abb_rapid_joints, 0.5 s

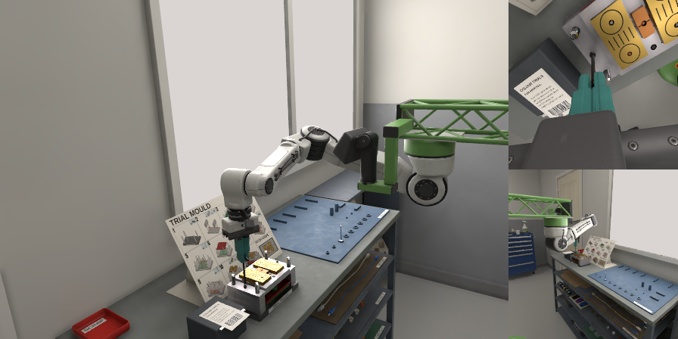R joints -11 111 -101 91 111 -80 123, 717 440 181, 0 -1 -100, -41 -91 1, 4. Torso joints 385. Base. Camera 59 1229 717, 58 -77 -26, -81 -59 -6
MoveAbsJ [-11.2,110.8,-100.6,91.0,110.9,-80.1,122.8], vmax, fine, tool0;
g_MoveTo 4.2;
Set_torso [385.4];
Set_base [0.0,0.0,0.0];

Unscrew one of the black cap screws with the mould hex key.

MoveAbsJ [-10.8,109.9,-100.9,91.8,109.8,-79.0,135.8], vmax, fine, tool0;
g_MoveTo 0.0;
Set_base [-0.1,0.2,0.0];
